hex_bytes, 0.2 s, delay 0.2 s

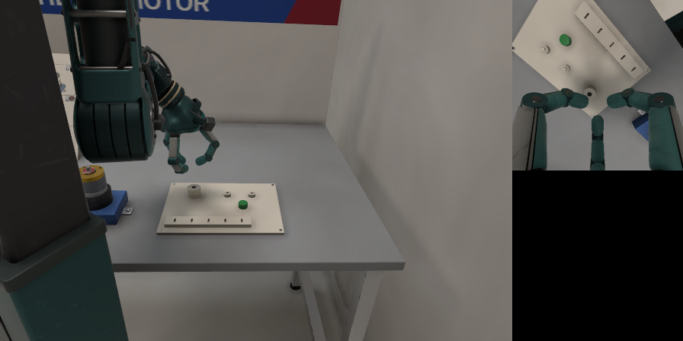R -134 384 684, 10 99 -4, -95 8 -31, 31, tips 0 -24 136, 21 12 136, -21 12 136. Base. Camera 485, 2 49 87, 100 -4 0

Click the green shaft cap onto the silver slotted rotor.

8676818EB7AD804962C95800800800800800800800800800800800800
